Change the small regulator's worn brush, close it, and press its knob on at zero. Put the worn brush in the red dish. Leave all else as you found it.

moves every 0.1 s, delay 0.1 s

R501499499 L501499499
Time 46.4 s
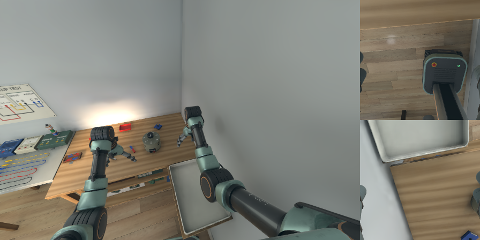C542 R514650365500600500401500486126t500425646i512574647m488574647e532611290 L415656337500600500599500514126t500575645i512426647m488426647e426622262

B502501502
B508505506
L500499499 B516510511
B525516517
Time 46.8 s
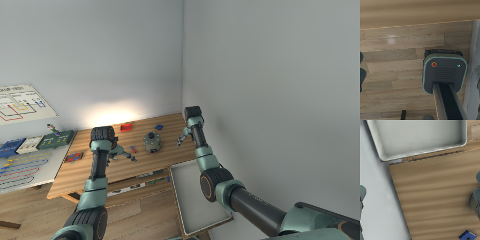C542 R514649366500600500401500486126t500425646i512574647m488574647e530611292 L414655338500600500599500514126t500575645i512426647m488426647e424622264

B532522523
B539526528
B545530532
B551534536
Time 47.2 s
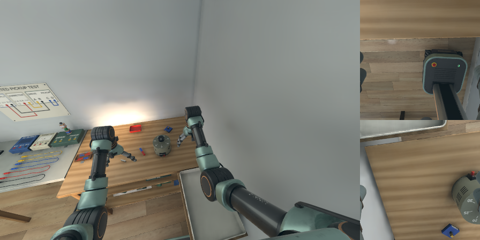C542 R514650366500600500401500486126t500425646i512574647m488574647e531611291 L414656338500600500599500514126t500575645i512426647m488426647e426622263

B554538539
B556539541
B559541544
B560541544
